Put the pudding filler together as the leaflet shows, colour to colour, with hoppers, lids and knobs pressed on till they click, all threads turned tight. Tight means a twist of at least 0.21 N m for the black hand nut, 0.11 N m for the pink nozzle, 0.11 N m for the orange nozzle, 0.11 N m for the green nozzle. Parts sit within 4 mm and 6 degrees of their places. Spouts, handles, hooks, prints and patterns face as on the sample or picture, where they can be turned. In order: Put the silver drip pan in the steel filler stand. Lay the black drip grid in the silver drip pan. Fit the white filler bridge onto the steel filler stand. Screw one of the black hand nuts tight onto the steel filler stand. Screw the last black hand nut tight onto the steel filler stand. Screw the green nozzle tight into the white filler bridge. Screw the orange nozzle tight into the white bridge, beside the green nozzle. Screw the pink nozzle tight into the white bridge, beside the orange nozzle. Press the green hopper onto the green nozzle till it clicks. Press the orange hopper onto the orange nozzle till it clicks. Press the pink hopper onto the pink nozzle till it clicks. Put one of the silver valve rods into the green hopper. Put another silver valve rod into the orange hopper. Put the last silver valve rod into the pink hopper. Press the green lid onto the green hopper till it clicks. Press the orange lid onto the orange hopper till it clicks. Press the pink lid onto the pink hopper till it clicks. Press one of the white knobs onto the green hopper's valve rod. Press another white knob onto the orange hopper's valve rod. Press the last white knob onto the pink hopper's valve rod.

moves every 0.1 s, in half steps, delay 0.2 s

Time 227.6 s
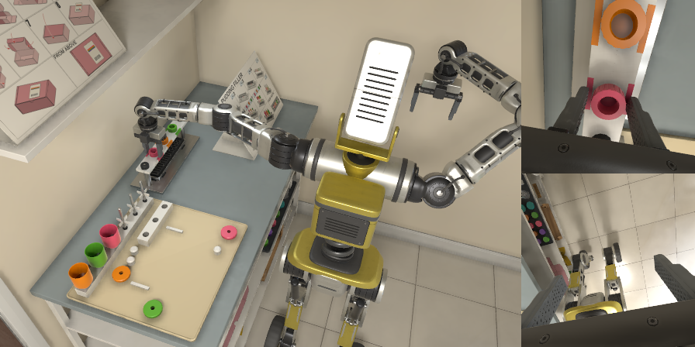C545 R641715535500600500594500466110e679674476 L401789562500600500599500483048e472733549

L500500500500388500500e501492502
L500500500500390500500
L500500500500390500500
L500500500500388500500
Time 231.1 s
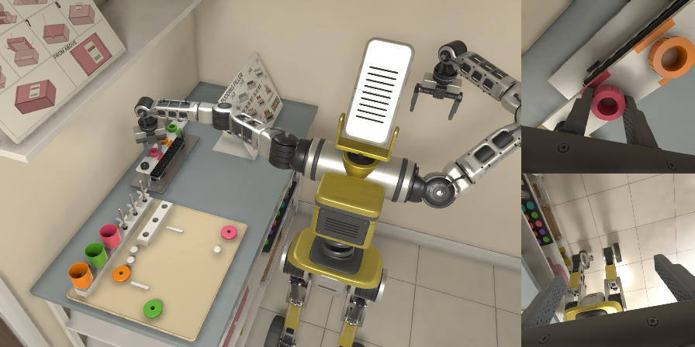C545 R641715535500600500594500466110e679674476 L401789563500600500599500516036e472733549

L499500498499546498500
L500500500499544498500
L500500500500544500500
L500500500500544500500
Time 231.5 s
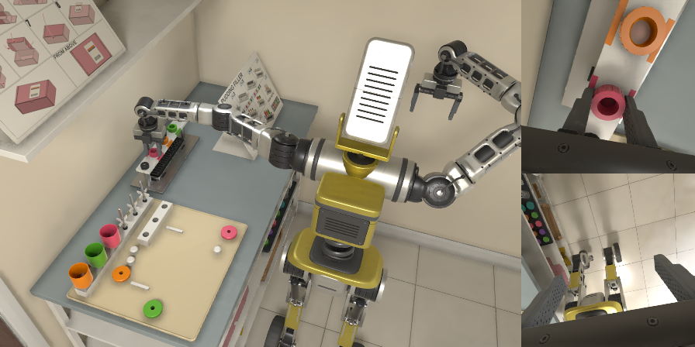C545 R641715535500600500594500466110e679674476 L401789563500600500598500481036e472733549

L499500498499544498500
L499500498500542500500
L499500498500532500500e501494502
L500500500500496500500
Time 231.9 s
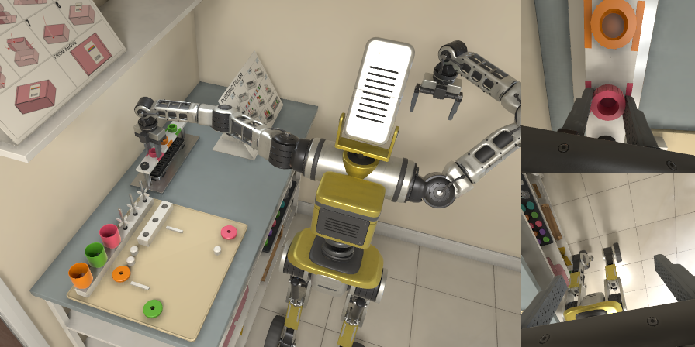C545 R641715535500600500594500466110e679674476 L401789563500600500587500451036e472734549

hold
hold
hold
hold
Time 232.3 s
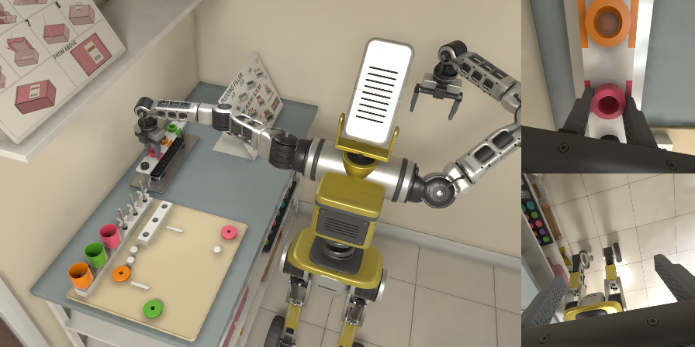C545 R641715535500600500594500466110e679674476 L401789562500600500586500449036e472733549

L501500502500498500512
L501496502
L500476500
L498452494500496500526
L494434474502482499500
L490430450506464498500
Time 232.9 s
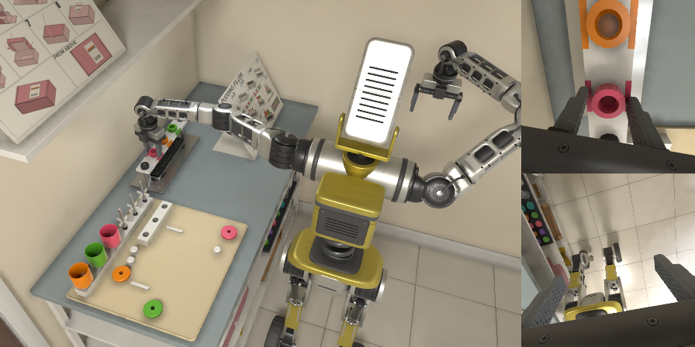C545 R641715535500600500594500466110e679674476 L401787563500600500586500449048e472732550

L485452426507450497500
L480480413509440496500
L477494406509434496500
L477496406508434499500
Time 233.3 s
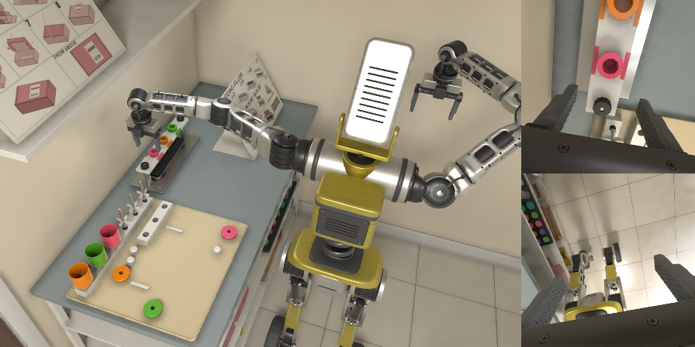C545 R641715535500600500594500466110e679674476 L399774553500600503596501472074e470727549

L478496405509436501500
L477496406510436503500
L474498405508436503500
L474500405506434504500
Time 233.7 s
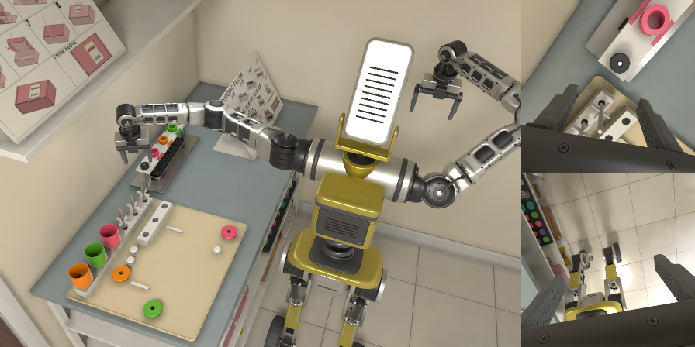C545 R641715535500600500594500466110e679674476 L393773529497599512596500527074e463726541

L476500404507434506500
L476500404507436506500
L473500403505436507500
L472498401505436507500
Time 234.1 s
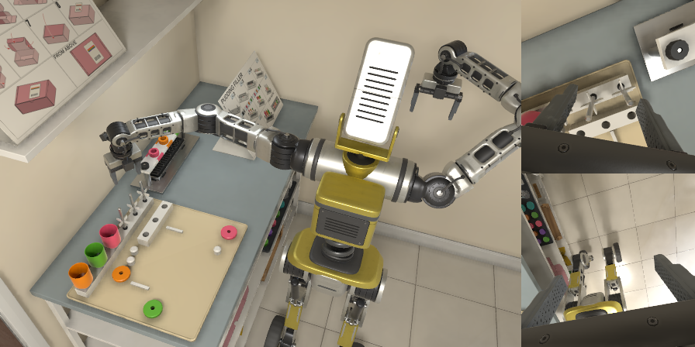C545 R641715535500600500594500466110e679674476 L388773511488598514576500565074e459725536

L474498400504434509500
L474500400502434510500
L476502400501436508500
L476502400499436509500
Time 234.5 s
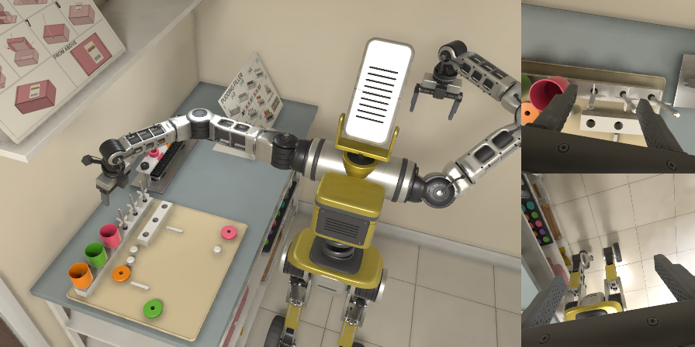C545 R641715535500600500594500466110e679674476 L382772486476597508529500596074e453723524

L476504400500434511500
L476506400498434512500
L478510399497436508500
L479518407497440508500
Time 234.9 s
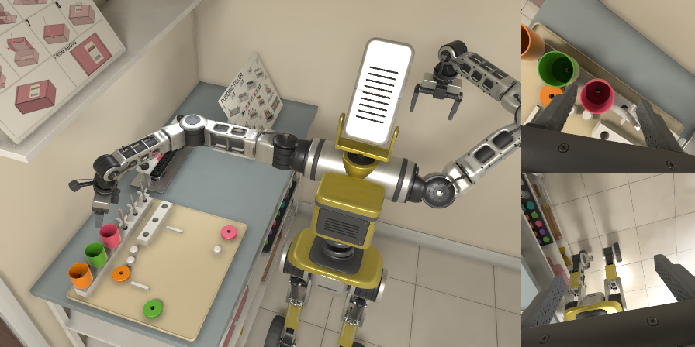C545 R641715535500600500594500466110e679674476 L377773464468595494480499598074e449722512

L487528436496460506500
L495534472497480503500
L498524494
hold
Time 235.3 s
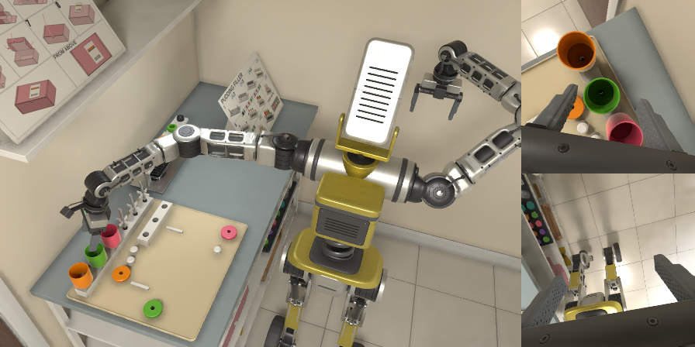C545 R641715535500600500594500466110e679674476 L373777448469593481448500585074e447722503

hold
hold
L497522499
L497544497
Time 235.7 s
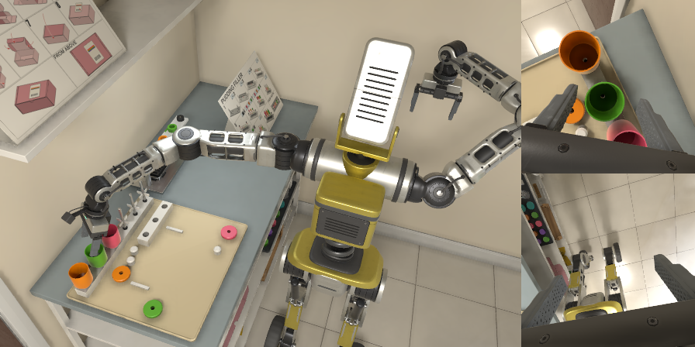C545 R641715535500600500594500466110e679674476 L373780447469593480445500584074e447723502

L497558497
L498560501
L500562500
L500558500
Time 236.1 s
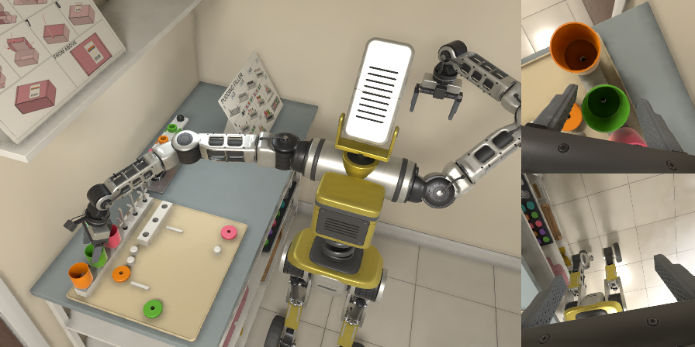C545 R641715535500600500594500466110e679674476 L372790446469593480445500584074e447725500

L500546500
L500534500
L500518500
hold
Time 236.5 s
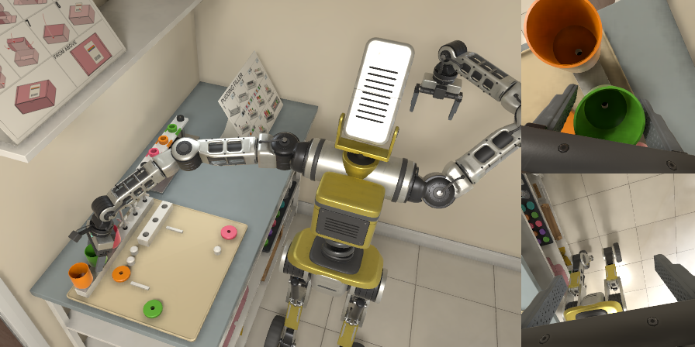C545 R641715535500600500594500466110e679674476 L372801447469593480445500584074e447729496

hold
L501498502500500500460
L501500502500500500460
L500500500500500500460
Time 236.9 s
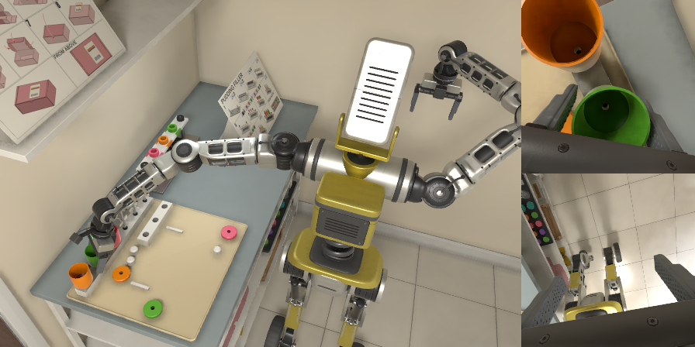C545 R641715535500600500594500466110e679674476 L372803446469593479445500584059e447730496

L500500500500500500490
L500500500500500500490
L500500500500500500490
L500496500
L500476500
L500450500
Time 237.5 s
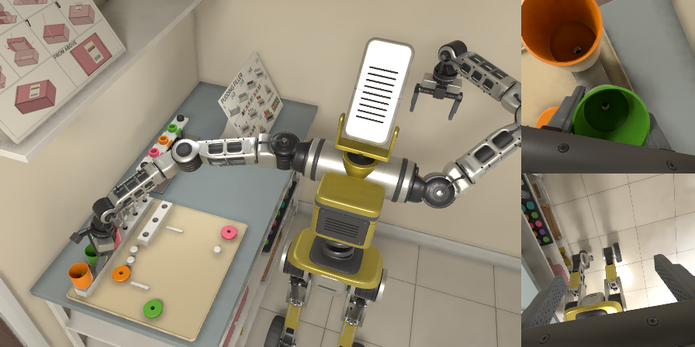C545 R641715535500600500594500466110e679674476 L372802447469593479445500584056e447729496

L499422498
L501404502
L503398514
L507406534500502500500
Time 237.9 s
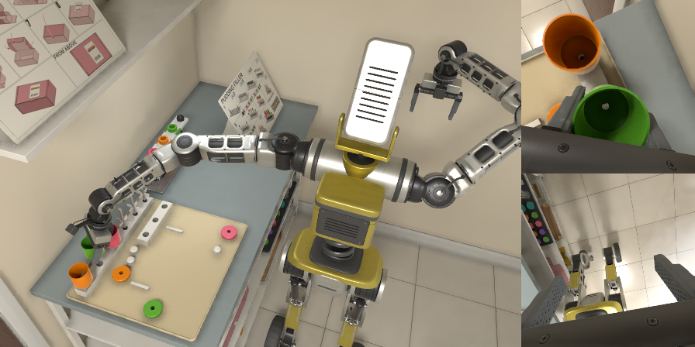C545 R641715535500600500594500466110e679674476 L372787447469593479445500584056e447725501

L515430563500508500500
L520454587500512500500
L524468600500514500500
L525476602500514500500
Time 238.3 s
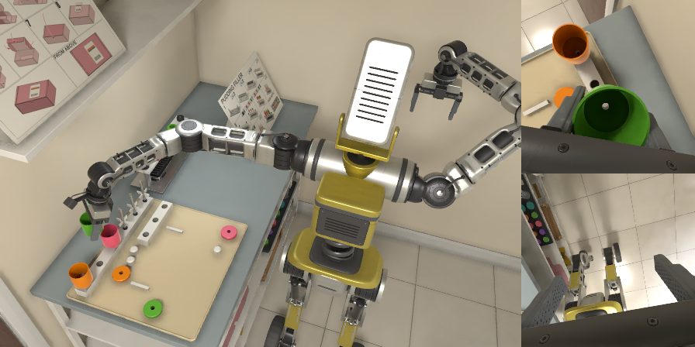C545 R641715535500600500594500466110e679674476 L375772457467593481449500586056e448722510

Re502500499 L525482602502514499500e536514578
L525486604501514497500
L525492604499512498500
L526494606500512500500
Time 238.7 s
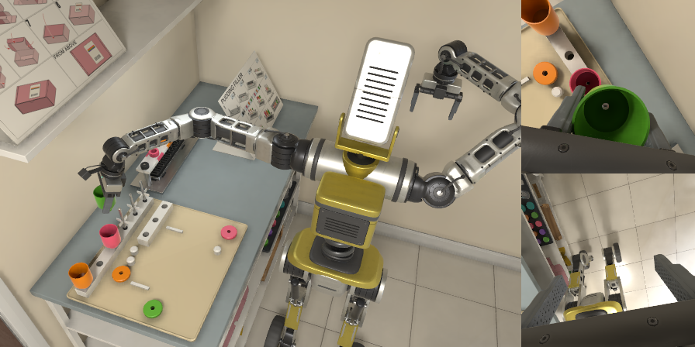C545 R641715535500600500594500466110e679674476 L381766482466593485459500591056e457724533

L525496604500514500500
L525498604500514500500
L526498606502514499500
L526498606502514499500
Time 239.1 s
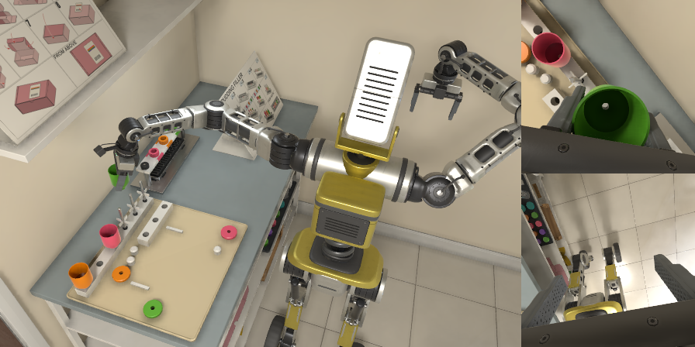C545 R641715535500600500594500466110e679674476 L386765502464593488468500595056e465726544

L525498604500514500500
L525496604500514500500
L526496606500514500500
L524498607500514500500
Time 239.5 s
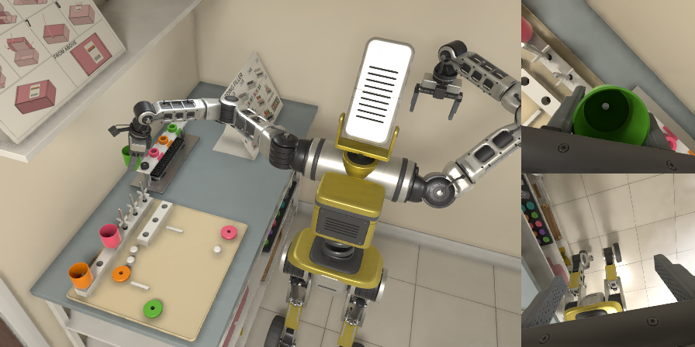C545 R641715535500600500594500466110e679674476 L392765529463593492479500598056e479729556

L524498607500514500500
L525498604500514500500
L525498604502514499500
L526496606502514499500
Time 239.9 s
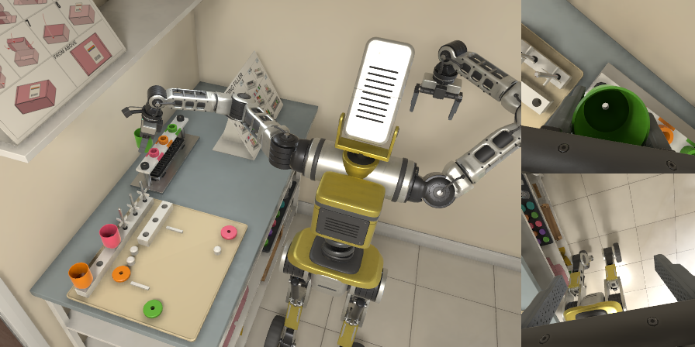C545 R641715535500600500594500466110e679674476 L398764552463593496489500599056e488730561

L526496606500514500500
L526498606500514500500
L526498606500514500500
L525498604500514500500
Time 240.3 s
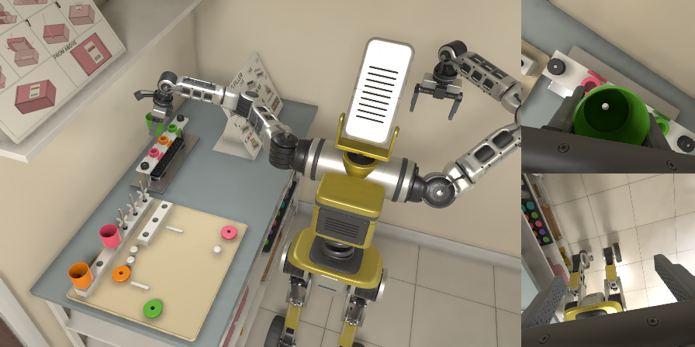C545 R641715535500600500594500466110e679674476 L403764572463593499498500600056e493729563

L525502602502514499500
L522506595503512501500
L515520563503508501500
L508530529
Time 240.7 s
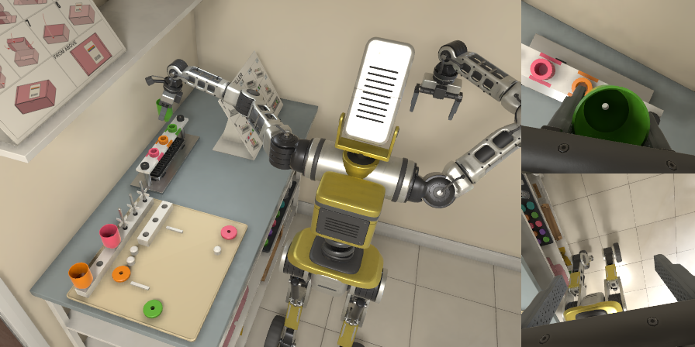C545 R641715535500600500594500466110e679674476 L409764598463593503510500600056e492727563

L501524508500502500500
hold
hold
hold
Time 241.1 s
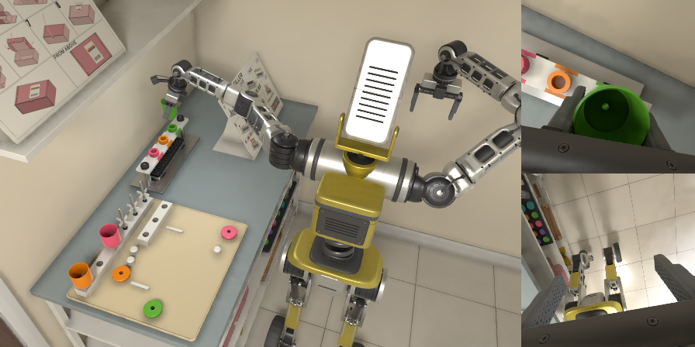C545 R641715535500600500594500466110e679674476 L410769601463593504512500599056e492729563

hold
L500518500e501502502
L500536500
L503544501
L502540499
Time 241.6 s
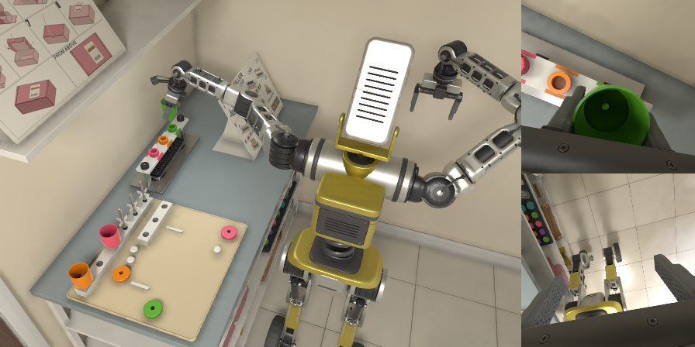C545 R641715535500600500594500466110e679674476 L410770601463593504512500599056e492729563

L502536499
L500532500
L500528500
L498522501
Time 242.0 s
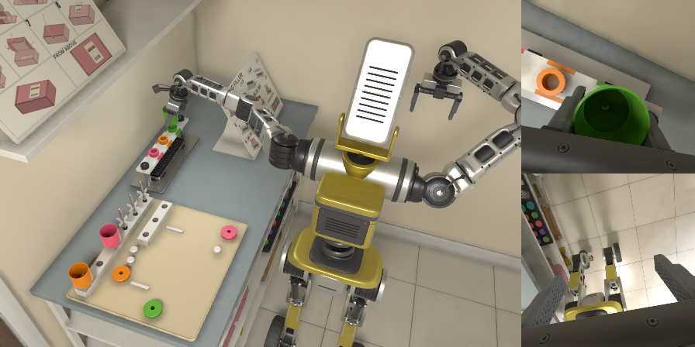C545 R641715535500600500594500466110e679674476 L410779601463593504512500599056e493734562

L498528501
L498536501
hold
L499536503
